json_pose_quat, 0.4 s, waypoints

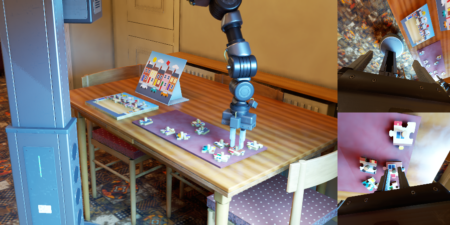R -57 -681 816, 0 1 -100, -47 -88 -1, 22. L 316 27 1257, 0 0 -100, 0 -100 0, 110. Base. Camera -1392 -494 1420, 94 4 -34, 5 -100 1
{"right": {"position": [-0.057, -0.681, 0.816], "rotation": [0.004, -0.970, 0.244, 0.002], "gripper": 0.022}, "left": {"position": [0.316, 0.027, 1.257], "rotation": [0.000, 1.000, 0.000, 0.000], "gripper": 0.110}, "base": [0.000, 0.000, 0.000]}

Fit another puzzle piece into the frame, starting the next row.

{"right": {"position": [-0.057, -0.681, 0.806], "rotation": [0.002, -0.970, 0.243, 0.002]}}
